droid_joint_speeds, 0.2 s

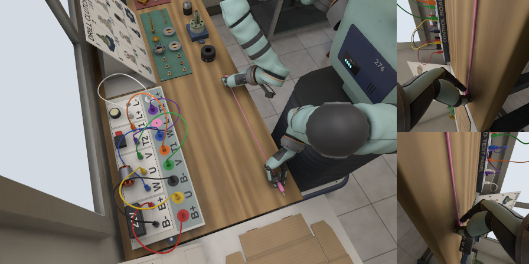R joints 107 40 -125 136 98 -132 162, 383 -241 11, -3 -71 -71, 100 -4 0, 1, tips 12 30 105, 13 51 107, 5 36 63. L joints 120 19 -128 128 105 -113 160, 380 170 11, -1 71 -70, -100 -2 -1, 2, tips 12 -29 105, 13 -50 107, 5 -36 62. Torso joints 181. Base. Camera 649 290 746, -11 -44 -89, -95 30 -3

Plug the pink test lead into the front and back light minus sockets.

[0.00, 0.00, 0.00, 0.00, 0.00, 0.00, 0.01, 1.00, 0.007, 0.039, -0.020, 0.008, -0.038, -0.020, 0.000, 0.000, -0.008, 0.00, 0.00, 0.00, 0.00, 0.00, 0.00, 0.00, 1.00, 0.011, -0.052, -0.023, 0.009, 0.037, -0.019, 0.000, 0.000, -0.013, 0.000, 0.000, 0.000, 0.00]
